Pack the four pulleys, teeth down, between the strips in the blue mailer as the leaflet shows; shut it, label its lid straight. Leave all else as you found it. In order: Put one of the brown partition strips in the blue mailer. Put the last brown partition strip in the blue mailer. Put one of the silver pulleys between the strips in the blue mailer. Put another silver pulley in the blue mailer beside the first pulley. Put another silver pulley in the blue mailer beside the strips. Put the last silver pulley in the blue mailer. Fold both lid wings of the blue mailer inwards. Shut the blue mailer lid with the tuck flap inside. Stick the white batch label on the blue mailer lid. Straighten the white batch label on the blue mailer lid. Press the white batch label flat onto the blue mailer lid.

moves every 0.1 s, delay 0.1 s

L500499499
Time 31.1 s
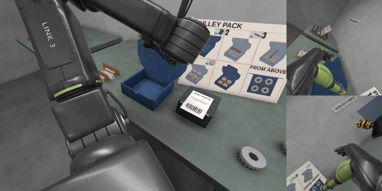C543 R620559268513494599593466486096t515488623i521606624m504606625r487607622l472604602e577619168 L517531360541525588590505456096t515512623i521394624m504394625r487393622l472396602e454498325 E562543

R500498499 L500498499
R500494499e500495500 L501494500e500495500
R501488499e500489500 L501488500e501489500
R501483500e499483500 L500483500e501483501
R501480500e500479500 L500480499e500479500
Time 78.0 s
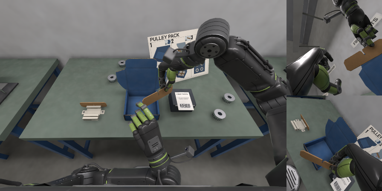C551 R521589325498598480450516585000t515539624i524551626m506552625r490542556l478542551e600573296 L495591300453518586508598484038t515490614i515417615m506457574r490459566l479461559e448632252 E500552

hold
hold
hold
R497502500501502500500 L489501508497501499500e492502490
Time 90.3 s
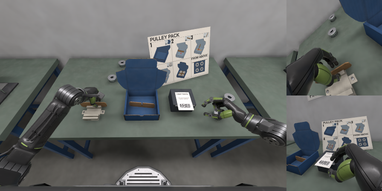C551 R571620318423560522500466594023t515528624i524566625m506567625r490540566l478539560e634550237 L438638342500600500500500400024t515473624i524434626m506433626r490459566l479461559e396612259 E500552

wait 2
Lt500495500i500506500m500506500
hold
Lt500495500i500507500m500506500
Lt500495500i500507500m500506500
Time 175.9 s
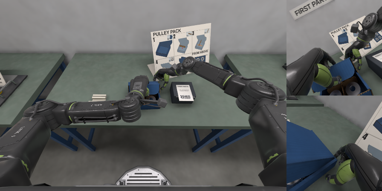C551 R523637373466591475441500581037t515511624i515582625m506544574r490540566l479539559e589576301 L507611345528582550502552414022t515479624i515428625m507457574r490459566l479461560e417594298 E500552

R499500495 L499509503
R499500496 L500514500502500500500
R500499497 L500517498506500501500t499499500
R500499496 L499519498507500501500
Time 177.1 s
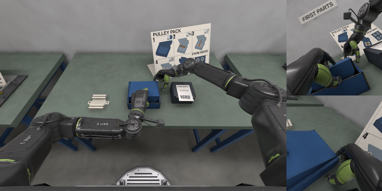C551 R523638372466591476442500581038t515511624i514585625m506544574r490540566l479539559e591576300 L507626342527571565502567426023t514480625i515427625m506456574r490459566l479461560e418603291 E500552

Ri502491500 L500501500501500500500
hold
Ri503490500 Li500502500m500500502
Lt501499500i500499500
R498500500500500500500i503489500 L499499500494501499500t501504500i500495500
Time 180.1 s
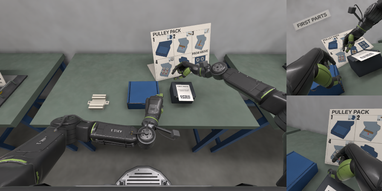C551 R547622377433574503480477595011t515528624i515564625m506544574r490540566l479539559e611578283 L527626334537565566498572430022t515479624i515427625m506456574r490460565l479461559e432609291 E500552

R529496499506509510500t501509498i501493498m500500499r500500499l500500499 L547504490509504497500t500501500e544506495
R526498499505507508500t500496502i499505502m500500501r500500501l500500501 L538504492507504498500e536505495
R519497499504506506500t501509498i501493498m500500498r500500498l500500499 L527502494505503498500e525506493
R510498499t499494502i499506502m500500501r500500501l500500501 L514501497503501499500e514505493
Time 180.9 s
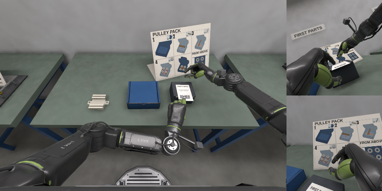C551 R562620378423561522500466594005t515532625i516561625m507544574r490540566l478539559e615587272 L551629330544552573498582443024t515481624i515426625m506457574r490460566l479461559e453613287 E500552

hold
hold
R498498498
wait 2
L503499506t500496500i500503500e504503496
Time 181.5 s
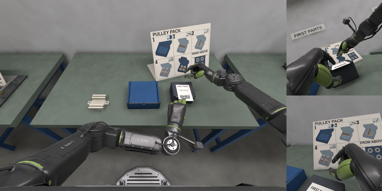C551 R562620377423561522500466594006t515531624i516562625m507544574r490540566l478539559e615587272 L551629330544552573498582442024t515481624i515426625m506457574r490460566l479461559e453613287 E500552

L507500512t500495500i500505500e507505493
L508500514t500495500e509506492
L508499513t500496500i500505500e509505492
L507499512t500496500i500505500
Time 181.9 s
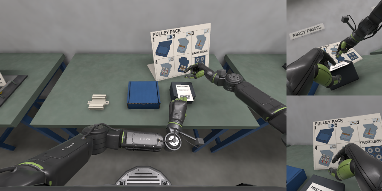C551 R562620377423561522500466594006t515531624i516562625m507544574r490540566l478539559e615587272 L554629334544552573498582442018t515476624i515430625m506457574r490460566l479461559e455615285 E500552

L506498511t500496500i500505500
L503498507t500496500i500505500
Lt500496500i500505500
Lt500496500i500505500
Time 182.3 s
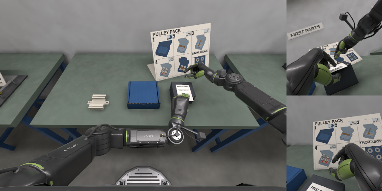C551 R562620377423561522500466594006t515531624i516562625m507544574r490540566l478539559e615587272 L557629339544552573498582443011t515472624i515435625m506457574r490460566l479461559e459615284 E500552

Lt500496500i501505500
Lt500496500i501505500
Lt500496500i501505500
Lt500496500i500505500
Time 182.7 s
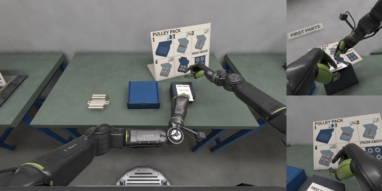C551 R562620377423561522500466594006t515531624i516562625m507544574r490540566l478539559e615587272 L557629339544552573498582443003t515467624i516441626m506457574r490460566l479461559e459615284 E500552

Lt500496500i500505500
Lt500496500i501505500
Lt500495500i500501500
Lt500497499i501505498
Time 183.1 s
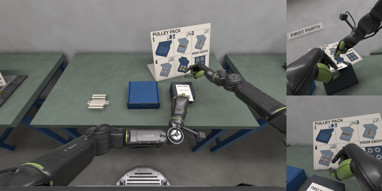C551 R562620377423561522500466594006t515531624i516562625m507544574r490540566l478539559e615587272 L557629339544552573498582443000t515464625i516446626m506457574r490460566l479461559e458615284 E500552

Lt500492497i501510496m500500498r500500498l500500499
Lt501486494i502514494m500500497r500500497l501500497
Lt501485494m500500497
L499498499t502484494i502511495m500500497r500500497
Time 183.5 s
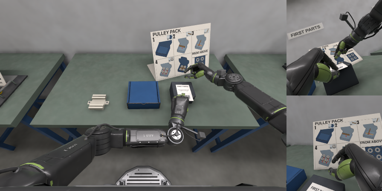C551 R562620377423561522500466594006t515531624i516562625m507544574r490540566l478539559e615587272 L557629339544552573498582443000t515463624i517449625m506456572r490460564l478461558e459615284 E500552

L499490502t502485495m500500497r500500497l501499498
L499481505t502488496i503513494m500500497l501499498
L499476507m500500497r500500497l500500498
L500474506t500491497i502514494m500500497l500500498
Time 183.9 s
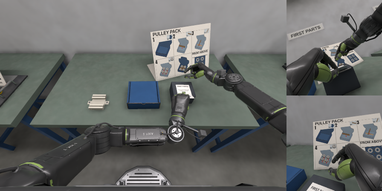C551 R562620377423561522500466594006t515531624i516562625m507544574r490540566l478539559e615587272 L557625341544552573498582443000t516459623i517448625m506456569r490460561l479460555e458614286 E500552

L500472505
L500470505m500500497r500499498l500499498e500489511
L497465505e498484516
L492463505e494479521
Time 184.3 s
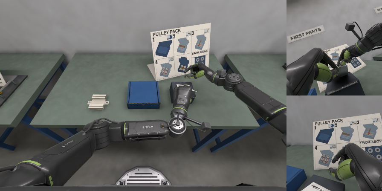C551 R562620377423560522500466594006t515531624i516562625m507544574r490540566l478539559e615587272 L557613343544552573498582443000t516459623i517449625m507456565r490460559l479460553e458610289 E500552

L477475505503500499500t501491497m500499498r500499498l500499499e480490513
L461490504505499500500
R498498499500500500500 L453502504506499500500
L452506503506499500500r499498499
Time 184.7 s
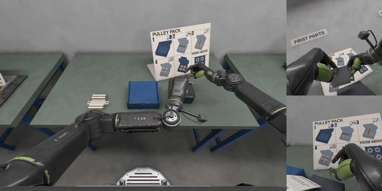C551 R561620377423560522500466594006t515531624i516562625m507544574r490540566l478539559e615587271 L548603346544550575498584445000t516459623i517449625m507455563r490458556l478459551e449606294 E500552

L452508503506499500500e455500495
R500499499 L452507503506499500500e456497494
L452507504506499500500e457496491
L453508504505500499500e459495489
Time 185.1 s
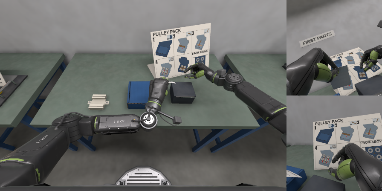C551 R562620377423560522500466594006t515531624i516562625m507544574r490540566l478539559e616587272 L527606348543543580499588453000t516459623i517449625m507455563r490457556l478459551e429607292 E500552

L453508504505500499500e461494488
L454508503505499500500e464493487
L463505502505499500500e473494489
L475503501e483495493
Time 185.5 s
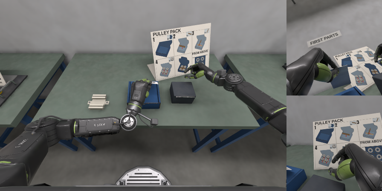C551 R562620377423560522500466594006t515531624i516562625m507544574r490540566l478539559e616587272 L508610350542537583500592460000t516459623i517449625m507455563r490457556l478459551e412604287 E500552

L487502501
L496500500501500500500
hold
hold
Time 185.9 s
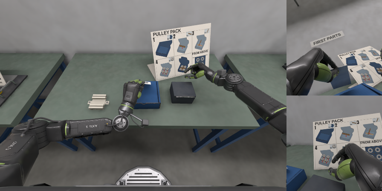C551 R562620377423560522500466594006t515531624i516562625m507544574r490540566l478539559e616587272 L501611351542534584500593462000t516459623i517449625m507455563r490457556l478459551e407603285 E500552

hold
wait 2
L498498498
hold
hold
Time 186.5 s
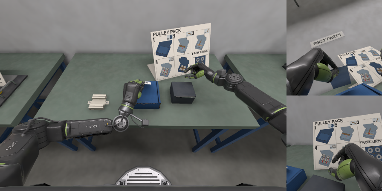C551 R562620377423560522500466594006t515531624i516562625m507544574r490540566l478539559e616587272 L501611351542534584500593463000t516459623i517449625m507455563r490457556l478459551e407603285 E500552

hold
R486499497499500500500 L500500503495498496500
R473500496498500499500 L501501506491496493500
R463501494497500499500 L501504505491496493500
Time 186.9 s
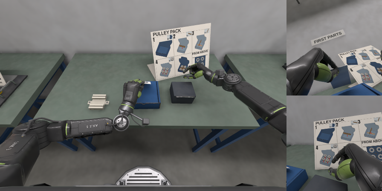C551 R558620377423561521500467594006t515531624i516562625m507544574r490540566l478539559e616587272 L501611352542536583504591458000t516459623i517449625m507455563r490457556l478459551e407603285 E500552

R458500494497501499500e498482515 L500506503492497495500
R455501494496501498500 L500509498495498497500
R455500494496501498500 L499511493
R455501493496500499500 L499512490
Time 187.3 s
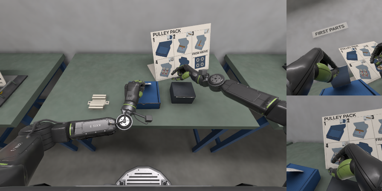C551 R541622375425563518500472596006t515531624i516562625m507544574r490540566l478539559e615580278 L502615353541542581511586450000t516459623i517449625m507455563r490457556l478459551e410606285 E500552

R455501492497500499500 L499511489
R457502493496500498500 L500512489
R457502493496501498500 L500512490
R457503493496501498500 L499512491e501504497
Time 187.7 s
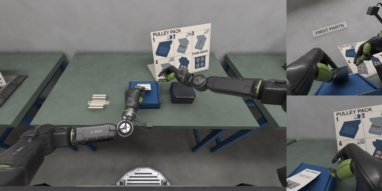C551 R522622372426565515500477597006t515531624i516562625m507544574r490540566l478539559e608564291 L502620348541542581512586450000t516459623i517449625m507455563r490457556l478459551e411609282 E500552

R458503493496500498500 L499511491e501503498
R464504495497500498500 L500506494
R472507496498500498500
R483510497
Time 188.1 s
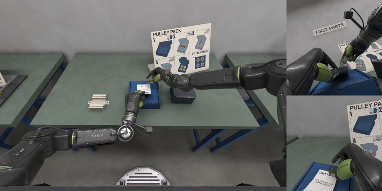C551 R506624370428568512500482598006t515531624i516562625m507544574r490540566l478539559e594554302 L502624346541542581512586450000t516459623i517449625m507455563r490457556l478459551e412610280 E500552

R491510497
R496511498
R498512499
R499512499
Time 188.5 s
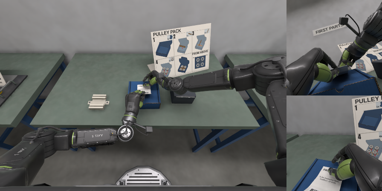C551 R502629369428568512499482598006t515531624i516562625m507544574r490540566l478539559e589557305 L502624346541542581512586450000t516459623i517449625m507455563r490457556l478459551e411610280 E500552

R499511498
R499508498
Rt495498500
R498505499t493497500
